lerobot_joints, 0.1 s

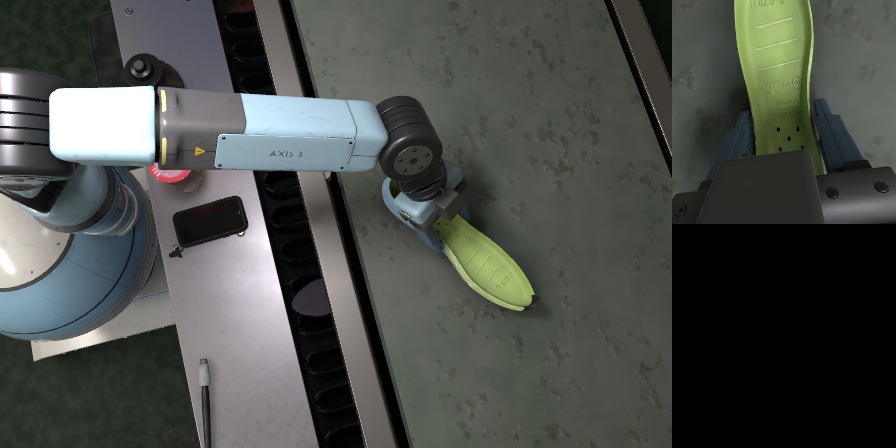R joints 42 24 30 89 -42 51 61, 838 -321 387, 30 -44 -85, -83 -56 0, 56. Camera 625 -441 1277, 5 19 -98, 97 -25 0
{"j1.pos": 42.0, "j2.pos": 23.6, "j3.pos": 30.2, "j4.pos": 88.7, "j5.pos": -41.8, "j6.pos": 51.4, "j7.pos": 61.1, "grip.pos": 60}

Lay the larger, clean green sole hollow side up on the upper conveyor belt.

{"j1.pos": 41.9, "j2.pos": 23.8, "j3.pos": 30.1, "j4.pos": 88.8, "j5.pos": -41.9, "j6.pos": 51.3, "j7.pos": 61.2, "grip.pos": 55}
